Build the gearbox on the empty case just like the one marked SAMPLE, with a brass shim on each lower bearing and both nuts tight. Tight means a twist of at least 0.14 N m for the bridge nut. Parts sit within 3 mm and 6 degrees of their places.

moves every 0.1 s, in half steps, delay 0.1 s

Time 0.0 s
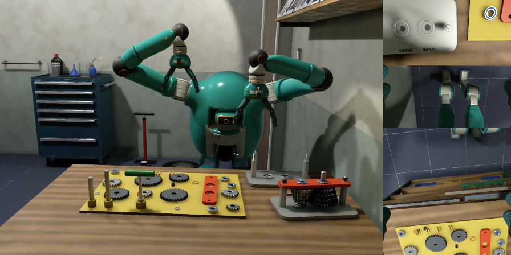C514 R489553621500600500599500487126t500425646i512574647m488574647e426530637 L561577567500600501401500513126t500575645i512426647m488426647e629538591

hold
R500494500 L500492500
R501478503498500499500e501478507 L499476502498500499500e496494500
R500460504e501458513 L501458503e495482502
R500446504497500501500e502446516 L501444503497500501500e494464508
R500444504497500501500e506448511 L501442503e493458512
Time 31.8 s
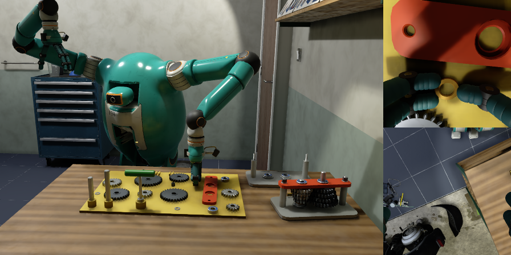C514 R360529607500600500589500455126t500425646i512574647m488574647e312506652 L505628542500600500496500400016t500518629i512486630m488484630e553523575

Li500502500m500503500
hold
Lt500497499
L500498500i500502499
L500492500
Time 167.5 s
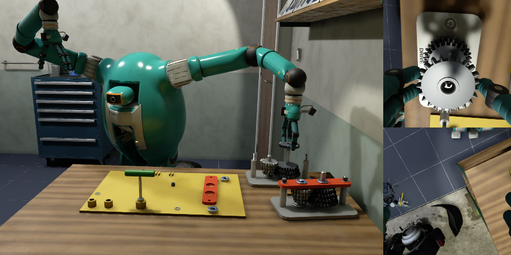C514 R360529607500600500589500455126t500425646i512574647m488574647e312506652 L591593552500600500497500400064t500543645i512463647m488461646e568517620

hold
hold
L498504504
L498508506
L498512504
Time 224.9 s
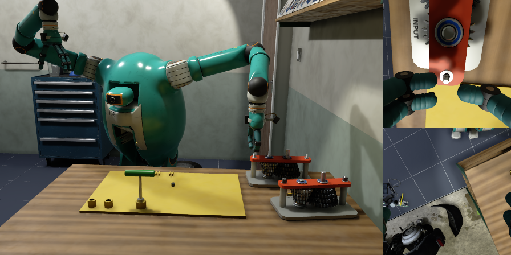C514 R360529607500600500589500455126t500425646i512574647m488574647e312506652 L559600552500600500497500400020t500519629i512482630m488482630e567514621

hold
Lt500500501i500499501m500499501
Lt500506507i500493507m500493507
Lt500522516i500476516m500476516
Lt500538517i500457516m500457516
Lt500545509i500454508m500454508
Lt500534500m500468500
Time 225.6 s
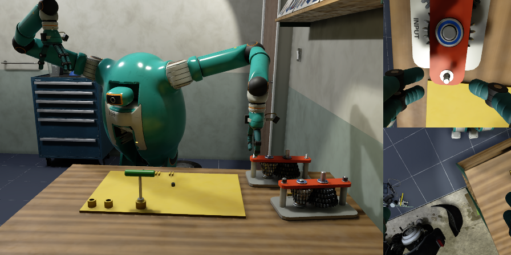C514 R360529607500600500589500455126t500425646i512574647m488574647e312506652 L559600552500600500497500400064t500540645i512458646m488459646e567514621

Lt500519497i500485498
hold
hold
L483488495500496500500m500499500
L461480490500490500500t500495500i500504500m500504500
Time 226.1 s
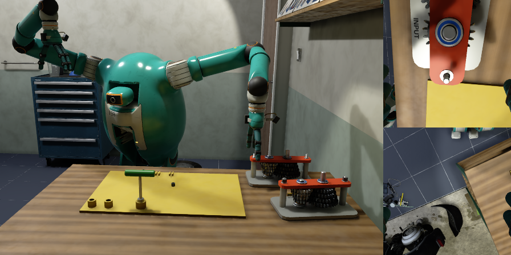C514 R360529607500600500589500455126t500425646i512574647m488574647e312506652 L559600552500600500497500400126t500575645i512426647m488427647e567514621

L431490483500484500500t500488500i500512500m500512500
L410506478500480500500t500488500m500512500
L400518476500478500500t500490499i500510499m500511499e495502439
L398524473500478500500t500493500i500510500m500511500e492506430
L400528474498476499500t500495500i500511500m500511500
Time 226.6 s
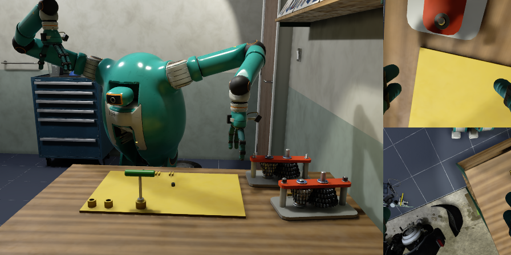C514 R360529607500600500589500455126t500425646i512574647m488574647e312506652 L540599548500600500512500401105t500562646i512439647m488440647e566513611

L398530475498476499500t500495500i500511500m500512500
L400528476497476501500t500494500i500511500m500512500
L398528475499476502500t500492500i500511500m500512500
L400530474500476500500t500491500i500511500m500512500
L400532474500476500500t500491500i500512500m500512500
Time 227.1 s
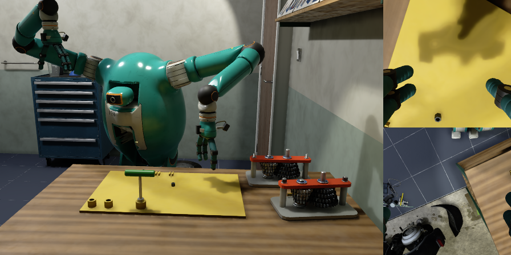C514 R360529607500600500589500455126t500425646i512574647m488574647e312506652 L513607541500600500534500406078t500552646i512456647m488458647e559514588

L404534476499478502500t500491500i500512500m500512500
L408536477497480501500t500491500i500512500m500512500
L429534484497484501500t500490500i500513500m500512500e444514436
L454530490t500488500i500513500m500512500
L479516493t500488500i500511500m500506500
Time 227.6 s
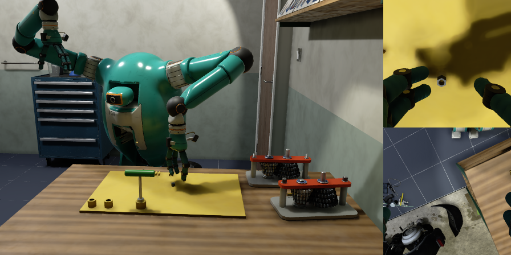C514 R360529607500600500589500455126t500425646i512574647m488574647e312506652 L488617535501600500551500414046t500538646i512473647m488476647e544519565

Lt500487500i500506500m500505500
Lt500487500i500504500
Lt500498499i500503499m500503499
Lt500496498i500505498m500505498
L502510501t500498500i500501500m500501500
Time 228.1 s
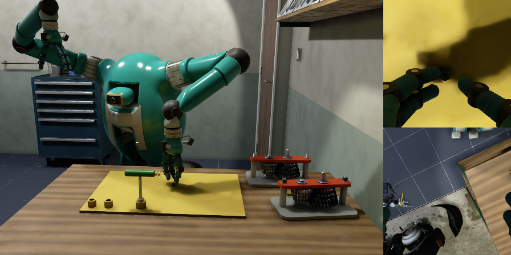C514 R360529607500600500589500455126t500425646i512574647m488574647e312506651 L486619534500600499552499414019t500521646i512484647m488484647e541520563

L501522503t500494499i500502499m500502499
L501526503t500493498i500503499m500503499
L500524500500498500500t500498501i500498501m500499501
L500516500t500500501i500499500m500500501
Lt500498499i500502499m500502499
